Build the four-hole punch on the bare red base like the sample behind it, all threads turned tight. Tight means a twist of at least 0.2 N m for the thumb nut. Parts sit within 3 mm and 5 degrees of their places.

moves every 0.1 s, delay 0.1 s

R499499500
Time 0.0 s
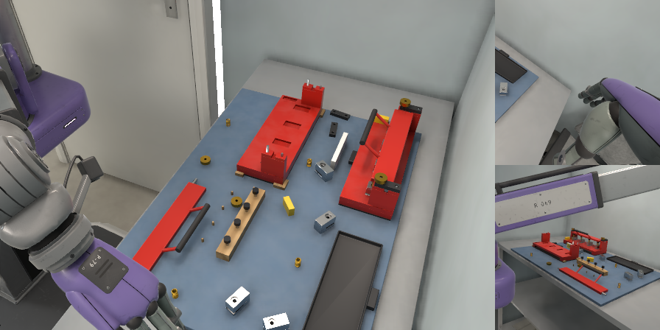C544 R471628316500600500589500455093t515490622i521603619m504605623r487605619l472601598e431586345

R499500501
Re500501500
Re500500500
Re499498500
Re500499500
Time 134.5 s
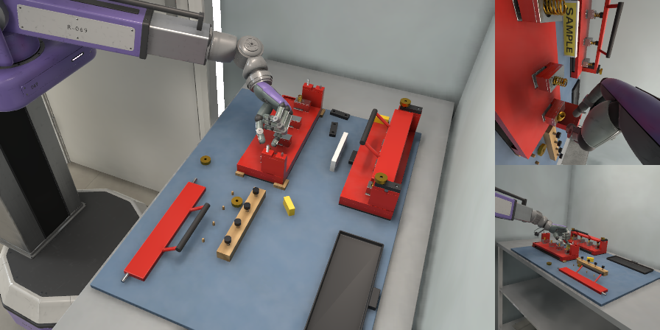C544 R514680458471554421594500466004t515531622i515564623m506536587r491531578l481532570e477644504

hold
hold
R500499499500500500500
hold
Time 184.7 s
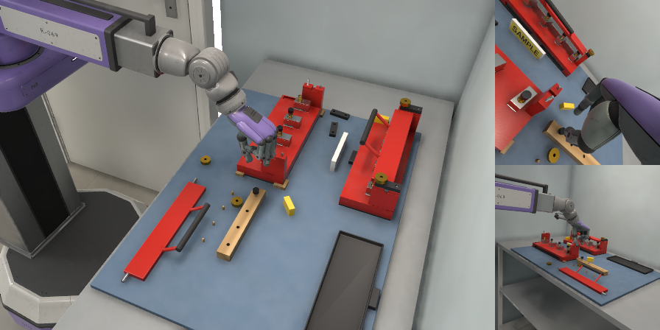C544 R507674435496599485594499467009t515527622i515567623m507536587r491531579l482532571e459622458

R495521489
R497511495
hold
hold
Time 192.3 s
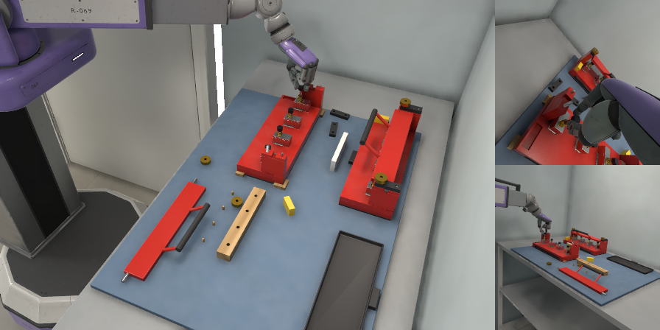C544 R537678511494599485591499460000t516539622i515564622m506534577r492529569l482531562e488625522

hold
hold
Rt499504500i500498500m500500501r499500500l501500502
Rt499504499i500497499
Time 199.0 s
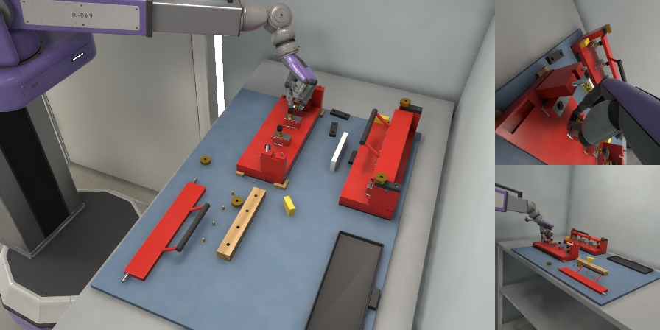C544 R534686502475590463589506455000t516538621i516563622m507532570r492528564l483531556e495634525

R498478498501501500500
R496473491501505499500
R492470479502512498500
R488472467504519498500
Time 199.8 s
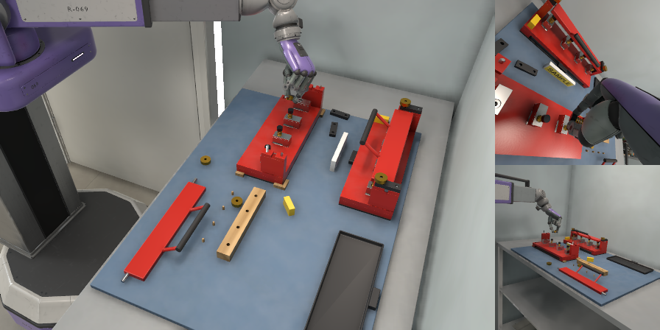C544 R529669488470593478572507431000t516538621i516563622m507532570r492528564l483531556e496617510

R478497443504533494500
R477499443503534493500
R477499443502534493500
R478499445501534492500
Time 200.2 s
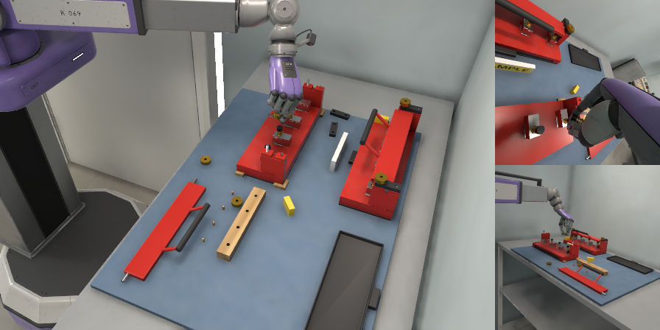C544 R521667466473596499533508406000t516538621i516563622m507532570r492528564l483531556e496615489

R477499444500534492500
R477499444499534492500
R477499444498534493500
R477499446497533493500
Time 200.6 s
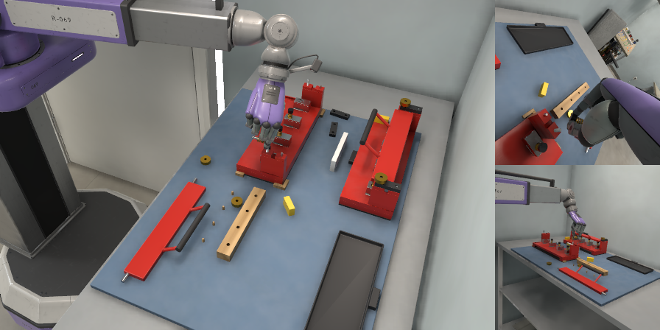C544 R511667441489599511481509402000t516538621i516563622m507532570r492528564l483531556e494614468

R477499447496533493500
R477502447495533493500
R478506448495533494500
R478513450494532495500
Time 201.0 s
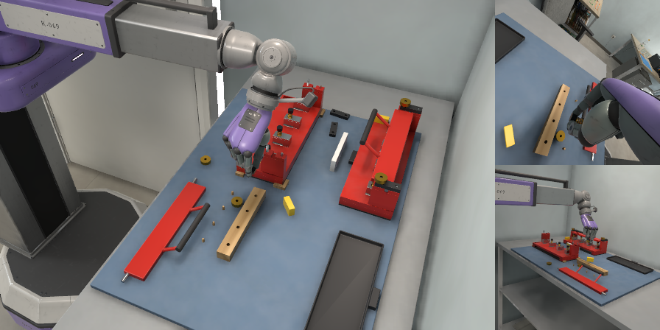C544 R503667418505600508439510422000t516538621i516563622m507532570r492528564l483531556e491614447

R479521450494531495500
R480526452493530496500
R480529452493531497500
R481529453493530498500
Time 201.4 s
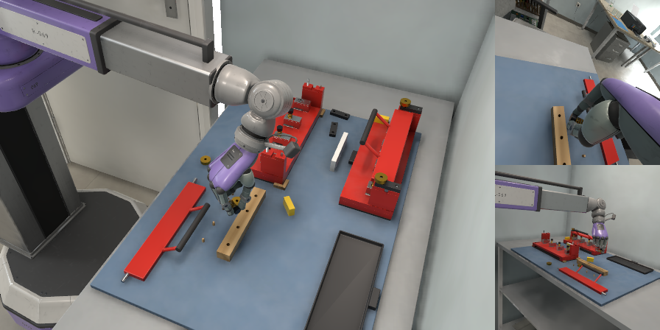C544 R496674400513599498414510450000t516538621i516563622m507532570r492528564l483531556e489622427

R481530452492530498500
R482528455492529499500
R484527460493526499500
R488522470495520500500
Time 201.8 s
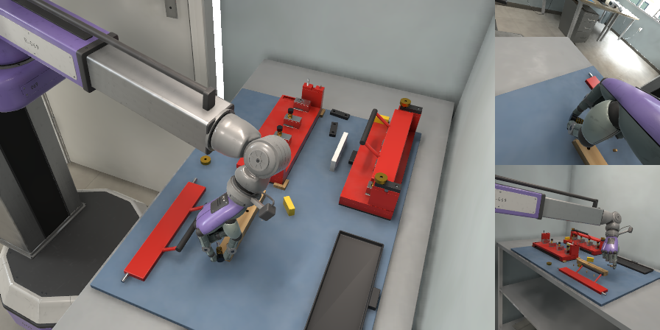C544 R488687378511597481401510494000t516538621i516563622m507532570r492528564l483531556e489633407

R492516482497512500500
R496508493499505500500
R498503498
hold
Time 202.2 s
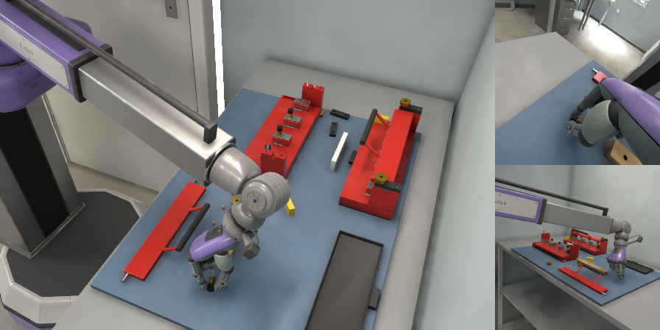C544 R485695368507596474402511514000t516538621i516563622m507532570r492528564l483531556e489640396

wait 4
R499498501
hold
hold
Rt502512495i501490498
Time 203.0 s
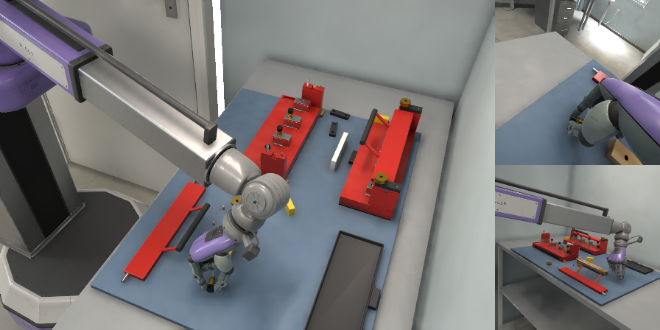C544 R485695368507596474401511514000t516538621i516563622m507532570r492528564l483531556e490641396

hold
hold
R499501501
R499503501
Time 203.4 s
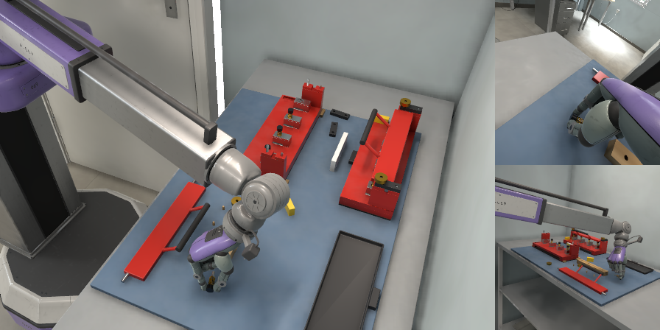C544 R485695368507596474401511514000t516539621i516564622m507532570r492528564l483531556e490641396

R499505500
R499506500
R499506500
R499504500t501510496i502488497
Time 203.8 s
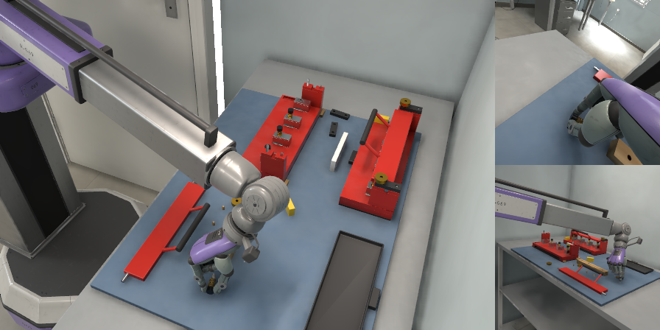C544 R485697369507596474401510514000t516539621i516564622m507532570r492528564l483531556e490643396

hold
hold
hold
Rt500508497i501491498
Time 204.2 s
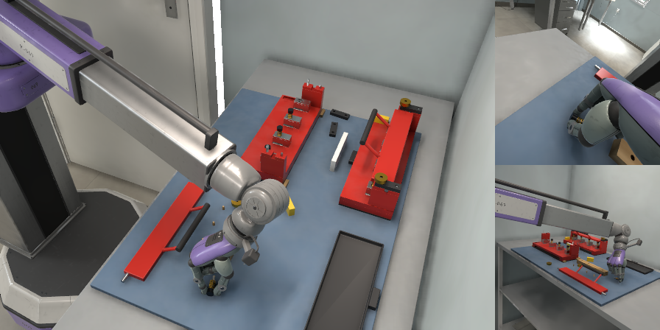C544 R485699369507596474401510514000t516539621i516564622m507532570r492528564l483531556e490644396

Rt500503499i500497499
Rt500499500i500501500r500500499
R499499501r500500499
Rt500499500i500501500r499500500
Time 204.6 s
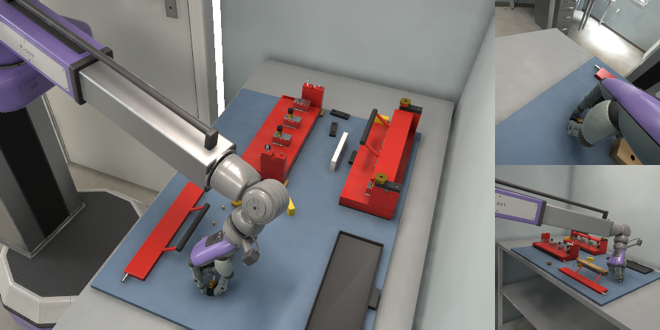C544 R485699368507596474401510514000t516538621i516564622m507532570r492528564l483531556e490644396

R499498500i500501500r499500500
R499493500t500497499i500503500r501500500
R499487500t500492500i500507501m500500504r500500503l500500502
R499483501t500489501m500501506l500500507
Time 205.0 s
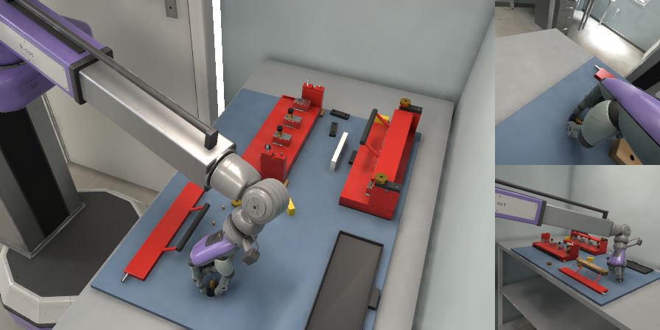C544 R485698369507596474401510514000t516537621i516566622m507532570r492528564l483531556e490643396

R499484500t499491501i499505500m500503512r499501509l500500510
R499490500i499501500m500503508r499501506l500500508
Ri499499500m500501504l500501507
Ri500498500m500501503r500501503l500501506
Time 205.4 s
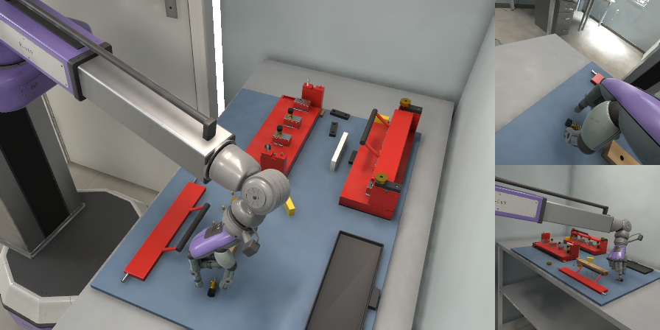C544 R485692369507596474401511514012t515526622i515573623m507534580r492529573l482531565e489638396

Ri500498500r500501503
Rm500501503r500501503l500501502
Rt500499500i500501500l500501501
Rt500491502i500510500
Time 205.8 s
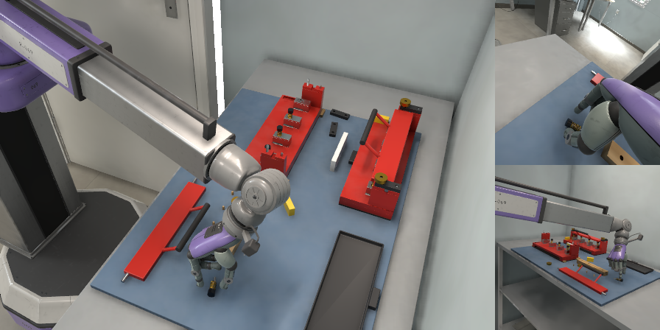C544 R485692369507596474401510514013t515525622i515571623m507535583r492531577l482532569e489638396

Rt500479502i500521498m499501502
Rt500474501i500527496m499501503
Rt500476499i500522496
Rt500483498i501513497l501500501
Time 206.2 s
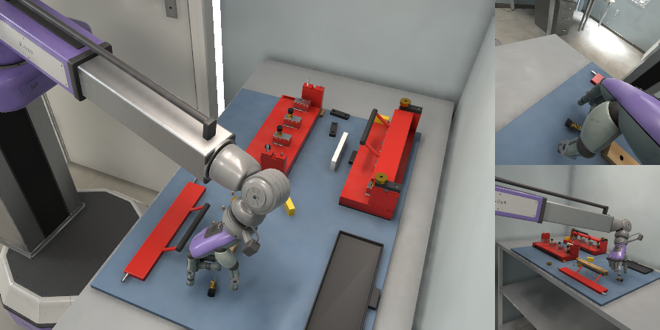C544 R485692369507596474401510514048t515503624i515595621m506536586r491531578l482532570e489638396

hold
hold
hold
R499498500499497500500t500504500i499497501
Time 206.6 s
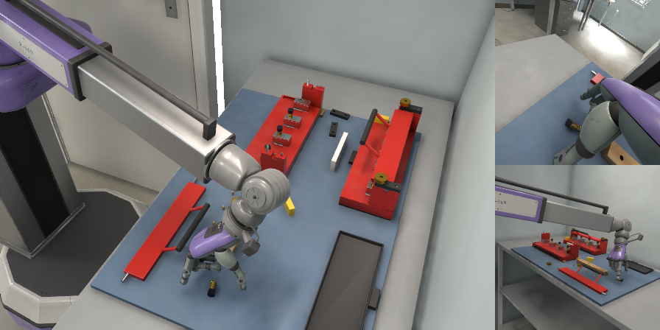C544 R485692369507596474401510514065t515490622i516603619m506536587r492531578l482532570e489638396

R498497501499492500500t500507500i499494502
R498498501498483501500t500510500i499491503
R497498501498476501500t500510500i500490502
R496499501497471501500t500510497i500490496
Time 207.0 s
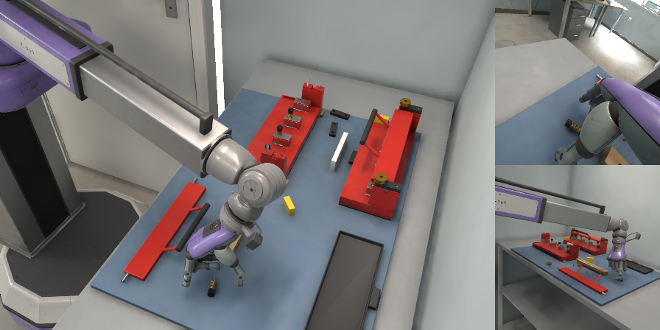C544 R485692369509596474401510502055t515497622i515597620m506536587r492531578l482532570e488638400

R496499501496468500500t500511489i500490491
R496499501496467500500t500510487i500490486
R496499501496467499500t501509488i502490487
R496499500497467499500t501509492i502490492
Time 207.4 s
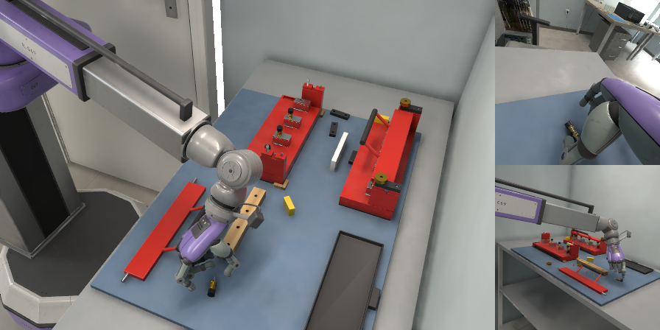C544 R484692369521595477412508454031t515512611i515582610m506536587r492531578l482532570e478639410

R496499500497467499500t501509495i501490497
R496499499496467498500t501510497i501490500
R496499499497468497500t501510498i500495500
R496499500497467497500t501504499i501495499
